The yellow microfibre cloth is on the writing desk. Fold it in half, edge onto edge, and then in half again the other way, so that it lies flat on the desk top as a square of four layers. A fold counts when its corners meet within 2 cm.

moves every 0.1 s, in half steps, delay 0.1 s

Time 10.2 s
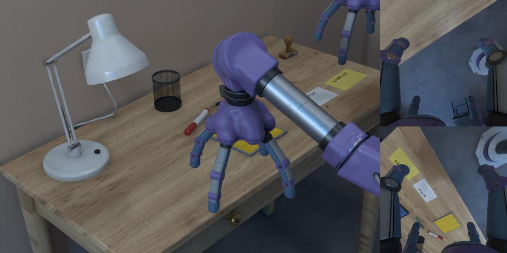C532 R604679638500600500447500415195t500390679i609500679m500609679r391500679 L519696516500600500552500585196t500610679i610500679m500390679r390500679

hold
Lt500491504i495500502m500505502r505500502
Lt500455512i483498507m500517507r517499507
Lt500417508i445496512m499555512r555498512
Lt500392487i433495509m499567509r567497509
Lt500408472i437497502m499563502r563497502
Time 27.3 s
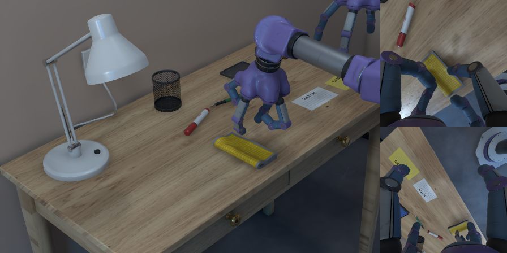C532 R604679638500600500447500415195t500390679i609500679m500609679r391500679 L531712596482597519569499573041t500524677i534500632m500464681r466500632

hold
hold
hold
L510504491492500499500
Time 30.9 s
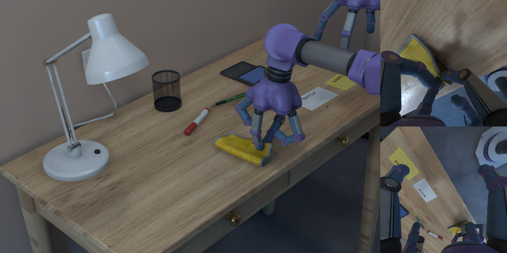C532 R604679638500600500447500415195t500390679i609500679m500609679r391500679 L539723589483598498564513575002t500506676i534500632m500485681r466500632

hold
L500500503
hold
hold
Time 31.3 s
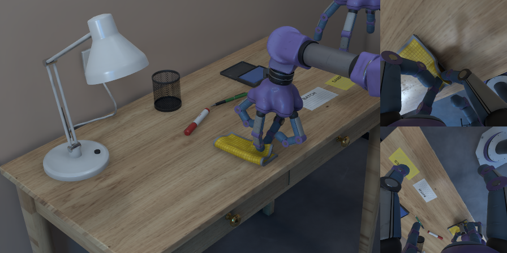C532 R604679638500600500447500415195t500390679i609500679m500609679r391500679 L539724590481598499561513578002t500506676i534500632m500485681r466500632

L496508501
L493514501
hold
L499502499
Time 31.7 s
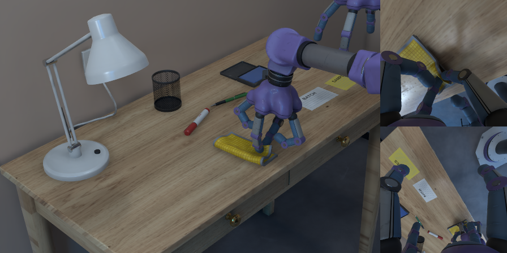C532 R604679638500600500447500415195t500390679i609500679m500609679r391500679 L538726590481598499562513578002t500506676i534500632m500485681r466500632

hold
hold
Lt500511503
hold
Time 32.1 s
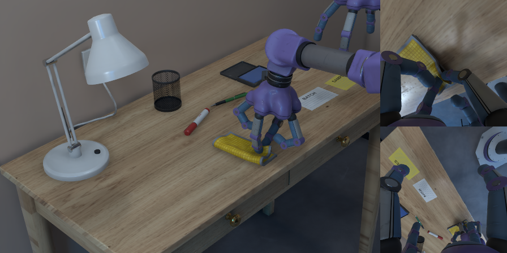C532 R604679638500600500447500415195t500390679i609500679m500609679r391500679 L538726590481598499561513578002t500506676i534500632m500485681r466500632

Lt500511502
Lt500511502
Lt500511501
Lt500511501
